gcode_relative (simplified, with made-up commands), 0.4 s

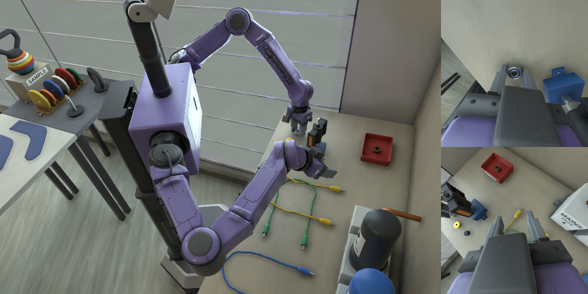R 543 -200 1025, 64 30 -71, 42 -91 0, 52. L 516 120 879, 0 0 -100, 57 -82 0, 35. Base. Camera 325 -840 1838, -10 69 -72, 99 0 -14

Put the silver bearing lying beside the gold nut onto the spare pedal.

T2 G91 G1 X0.0 Y0.0 Z21.0 A0.0 B0.1 C-3.3 S10.0
